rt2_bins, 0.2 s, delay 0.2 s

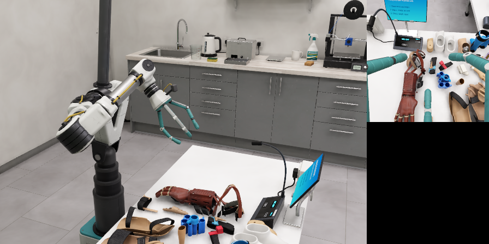R 535 -199 370, 69 3 -73, -31 -89 -32, 92, tips 0 -52 200, 45 26 200, -45 26 199. Base. Camera 1062 -1464 930, -37 86 -35, 92 40 0

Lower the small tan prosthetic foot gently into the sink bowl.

0 159 126 108 122 138 148 121 128 128 128 128 128 128 128 128 128 128 128 128
